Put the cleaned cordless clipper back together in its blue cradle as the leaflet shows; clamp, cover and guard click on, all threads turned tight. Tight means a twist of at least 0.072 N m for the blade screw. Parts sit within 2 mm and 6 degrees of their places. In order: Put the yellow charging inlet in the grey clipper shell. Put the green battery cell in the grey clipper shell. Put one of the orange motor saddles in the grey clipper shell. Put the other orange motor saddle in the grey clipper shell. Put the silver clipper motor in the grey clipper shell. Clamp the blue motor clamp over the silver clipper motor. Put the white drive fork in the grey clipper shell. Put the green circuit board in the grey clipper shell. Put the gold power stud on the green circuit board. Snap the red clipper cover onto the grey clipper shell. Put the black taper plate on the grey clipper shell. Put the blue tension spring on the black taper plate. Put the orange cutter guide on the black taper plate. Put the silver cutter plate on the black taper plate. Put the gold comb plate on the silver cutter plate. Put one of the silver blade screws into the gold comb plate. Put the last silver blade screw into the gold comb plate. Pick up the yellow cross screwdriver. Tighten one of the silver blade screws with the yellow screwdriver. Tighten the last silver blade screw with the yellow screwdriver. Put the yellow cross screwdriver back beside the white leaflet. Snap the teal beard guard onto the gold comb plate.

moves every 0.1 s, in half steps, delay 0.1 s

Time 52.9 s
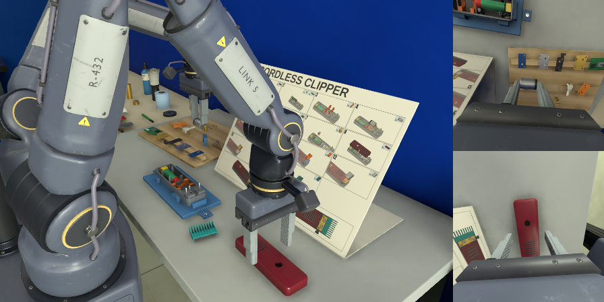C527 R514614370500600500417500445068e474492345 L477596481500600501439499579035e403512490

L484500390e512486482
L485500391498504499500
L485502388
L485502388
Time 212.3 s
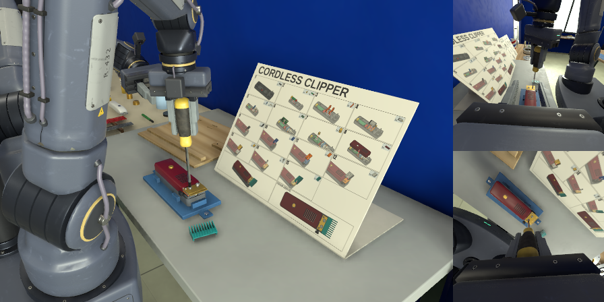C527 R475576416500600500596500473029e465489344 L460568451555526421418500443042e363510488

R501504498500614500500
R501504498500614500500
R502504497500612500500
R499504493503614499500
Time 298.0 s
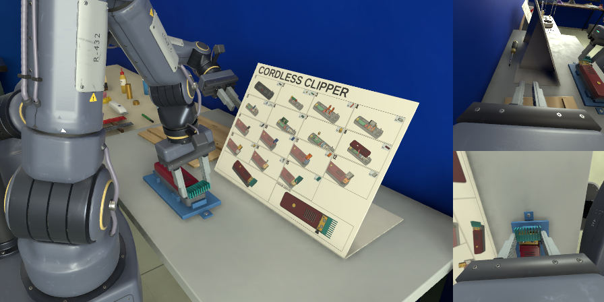C527 R479608414512599508419514444050e456489364 L504590493550550429418500443016e407535505

hold
R499500497
hold
hold
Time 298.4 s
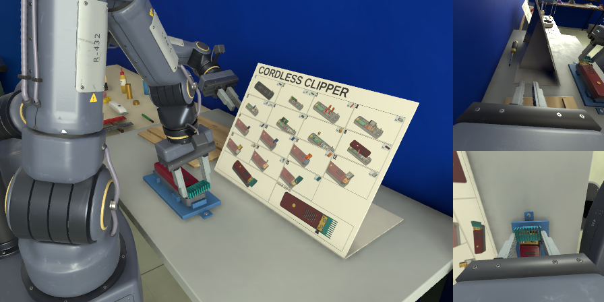C527 R479608414512599508419515444050e456489363 L504590494549550429418500443016e407535505

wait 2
R501502498
R501502498500498500500
R500502500
hold
R498502499
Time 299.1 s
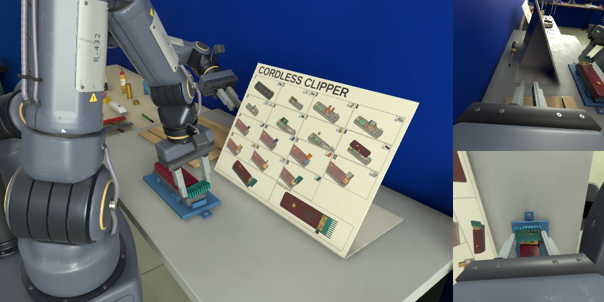C527 R479608414512599508419514443050e456489363 L504590493550550429418500443016e407535505

R498502499503500499500
hold
R497502496
hold
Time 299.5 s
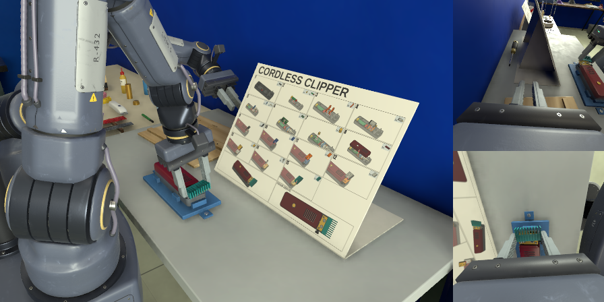C527 R479608414512599508419515443050e456489363 L504590493549550429418500443016e407535505

R500502496
hold
R502502497
R501504498
hold
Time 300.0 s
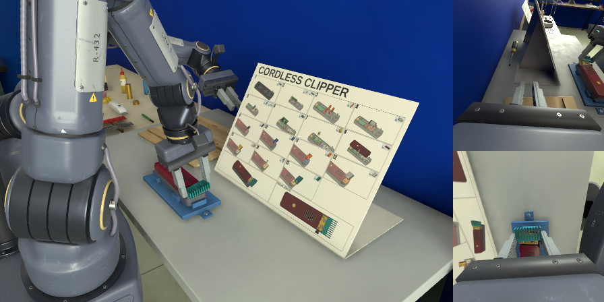C527 R479608414512599509419515443050e456488363 L504590494550550429418500443016e407535505

R500506500
R499500497
hold
hold
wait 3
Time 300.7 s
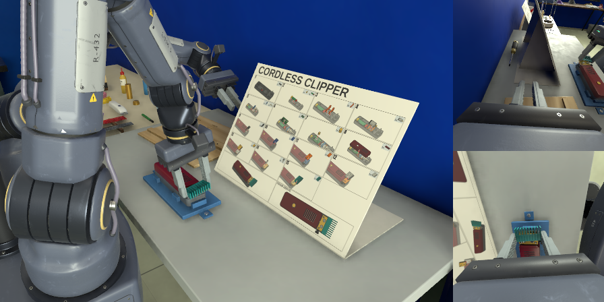C527 R479608414512599509419515443050e456488363 L504590494550550429418500443016e407535505

R501500498
R503500499
R504502500
R502502501
hold
R497502501501498498500
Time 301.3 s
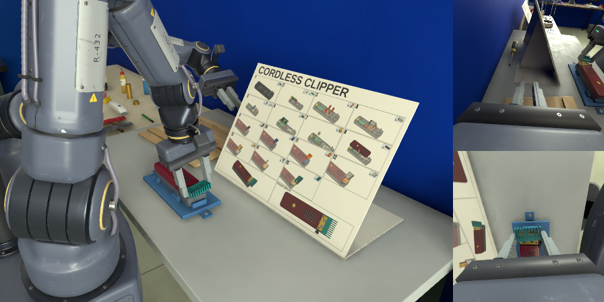C527 R479608414512599508419514443050e456489363 L504590493550550429418500443016e407535505

R497502498
hold
R497502496
R498502495
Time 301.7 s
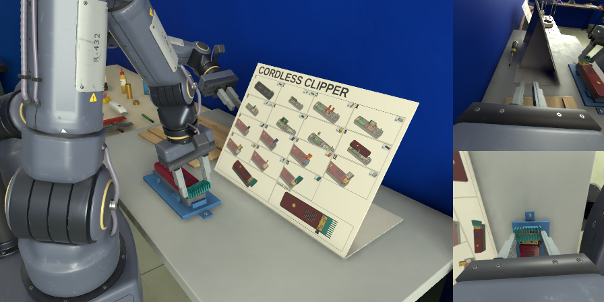C527 R479608414512599509420515442050e456489363 L504590494549550429418500443016e407535505

R500502496
hold
R502502497
R501504498
hold
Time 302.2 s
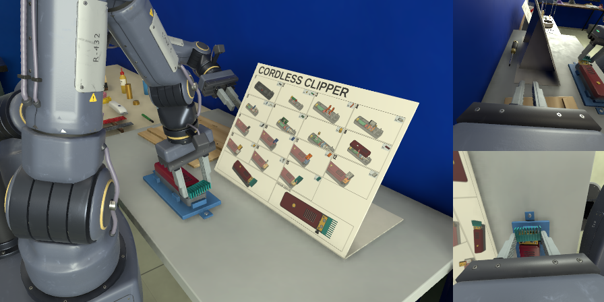C527 R479608414512599509419515443050e456489363 L504590494550550429418500443016e407535505

R499500497
hold
R499500497
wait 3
R499496497
R499494497
R502494497500502500500
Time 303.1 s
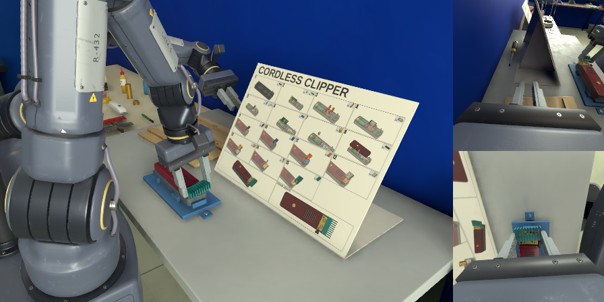C527 R479608414512599509420515443050e456488363 L504590494550550429418500443016e407535505

R502496497500504500500
R502498497
hold
hold
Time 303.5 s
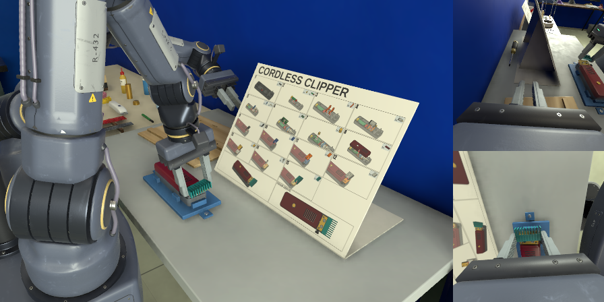C527 R479607414512599508419515444050e456488362 L504590494550550429418500443016e407535505

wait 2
R501500498500498500500
R501502498
R499504497
R499506497
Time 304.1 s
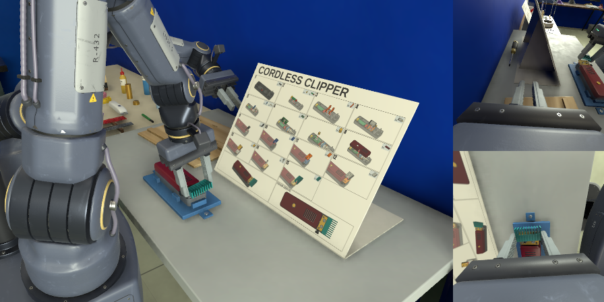C527 R480608414512599508419515443050e456488362 L504590494550550429418500443016e407535505

R499506497
R499504497
R500502500499500502500
R502502501497500505500
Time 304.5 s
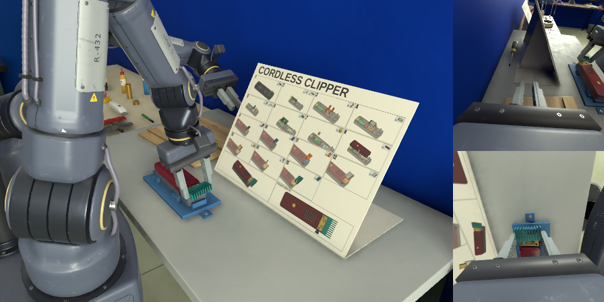C527 R480609414512599508419515443050e456489364 L504590494550550429418500443016e407535505

R502502501492500509500
R501502498491500511500
R501502498490500513500
R498502499493500512500
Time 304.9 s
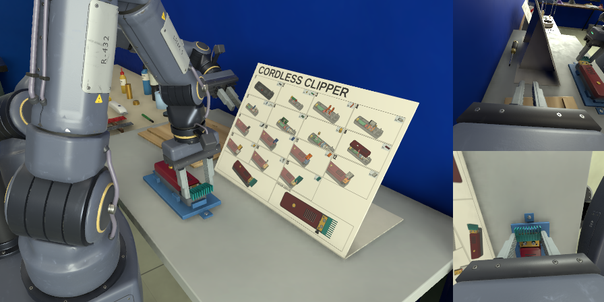C527 R480609414505600503418506443050e459490366 L504590494550550429418500443016e407535505

R498502499496500507500
hold
R499500497499500502500
hold
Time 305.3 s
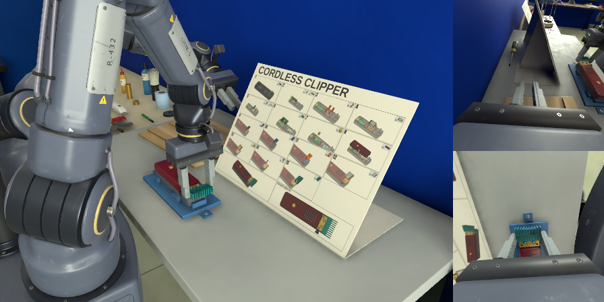C527 R480610414500600500418500443050e462491367 L504590494550550429418500443016e407535505

R499500497500500500500
hold
R499498497
hold
R499500497
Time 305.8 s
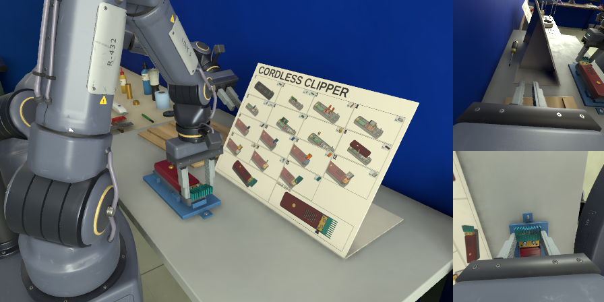C527 R480610414500600500418500443050e462491368 L504590494550550429418500443016e407535505

R499504497
R499506497
R499508497
R499510497
R499514497
hold
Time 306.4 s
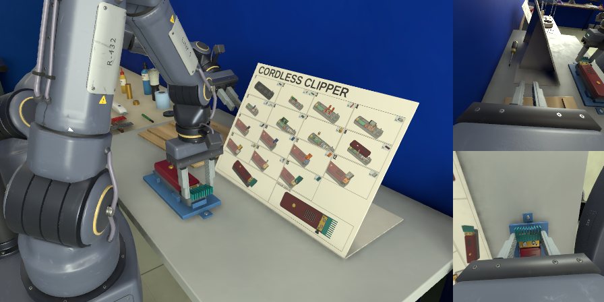C527 R480610414500600500418500443050e462491368 L504590493550550429418500443016e407535505

R499514497
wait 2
R499506497
R499500497500500500510
hold
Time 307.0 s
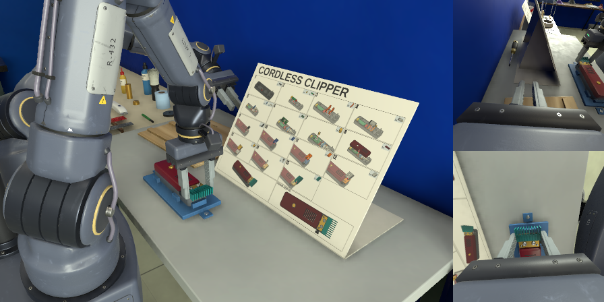C527 R480610414500600500418500443050e462491368 L504590494550550429418500443016e407535505

hold
R499498497
R499492497
R501466494
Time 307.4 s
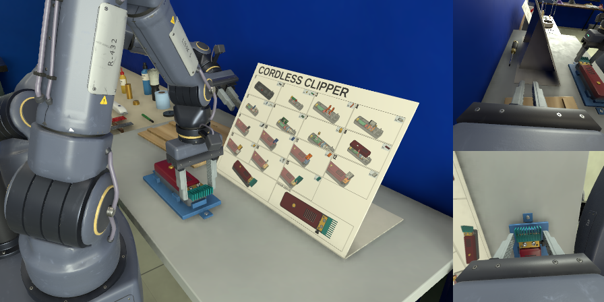C527 R480611414500600500418500443060e462491368 L504590494550550429418500443016e407535505

R504438484
R513420461
R522420441
R526422430
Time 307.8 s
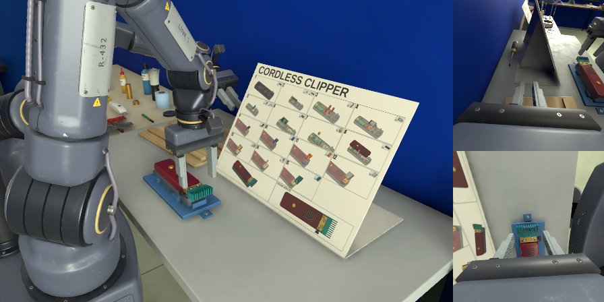C527 R481600411500600500418500443060e460489356 L504590494550550429418500443016e407535505

R525432431
R521446443
R514462458
R507480479
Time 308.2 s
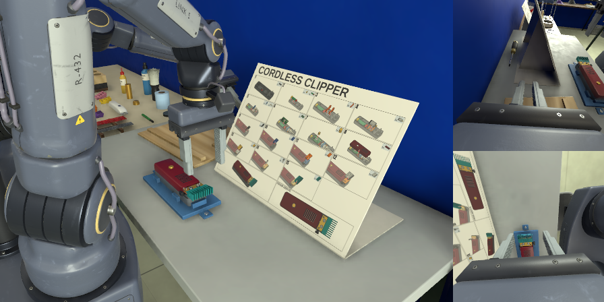C527 R486585398500600501418500442060e458489334 L504590493549550429418500443016e407535505

R502492492
hold
hold
hold
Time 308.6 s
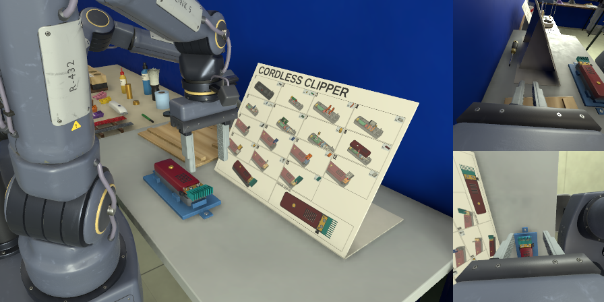C527 R487583395500600500418500443060e458490331 L504590493549550429418500443016e407535505

hold
hold
hold
hold
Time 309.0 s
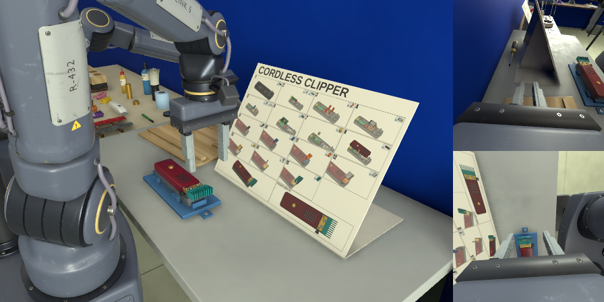C527 R487583395500600500418500443060e458490331 L504590493549550429418500443016e407535505

hold
hold
hold
hold
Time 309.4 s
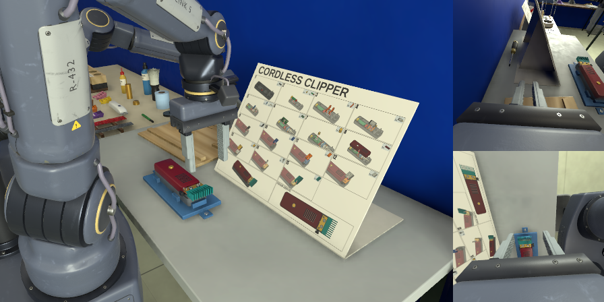C527 R487583395500600500418500443060e458490331 L504590493549550429418500443016e407535505

done
